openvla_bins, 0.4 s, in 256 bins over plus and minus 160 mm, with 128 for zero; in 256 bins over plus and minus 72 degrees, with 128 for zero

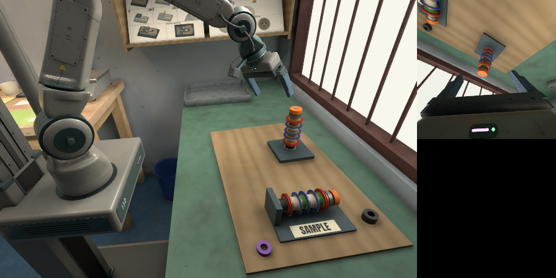R 197 -147 674, 52 63 57, -62 -19 77, 110. Base. Camera 521, -7 -84 -54

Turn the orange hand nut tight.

done
